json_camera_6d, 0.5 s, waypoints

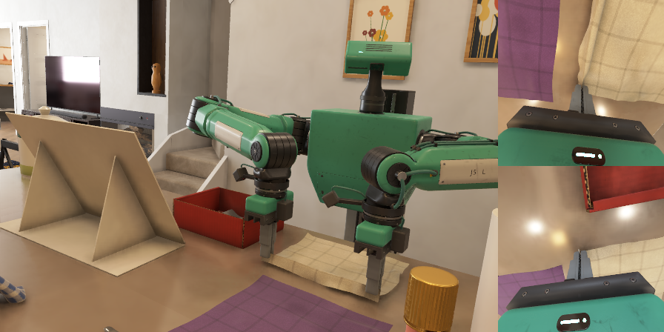R 37 174 851, -6 98 20, 58 -13 81, 2. L 219 210 726, -5 98 20, 58 -13 80, 2. Base. Camera 1286, 6 -98 -20
{"right": {"position": [0.037, 0.174, 0.851], "rotation": [-0.814, -0.160, 0.558, 0.578, -0.131, 0.806], "gripper": 0.002}, "left": {"position": [0.219, 0.210, 0.726], "rotation": [-0.811, -0.158, 0.563, 0.582, -0.131, 0.802], "gripper": 0.002}, "base": [0.000, 0.000, 0.000]}

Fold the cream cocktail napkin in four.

{"right": {"position": [0.038, 0.184, 0.856], "rotation": [-0.814, -0.160, 0.558, 0.578, -0.130, 0.806], "gripper": 0.000}, "left": {"position": [0.220, 0.220, 0.730], "rotation": [-0.811, -0.158, 0.563, 0.582, -0.130, 0.803], "gripper": 0.000}, "base": [0.000, 0.000, 0.000]}
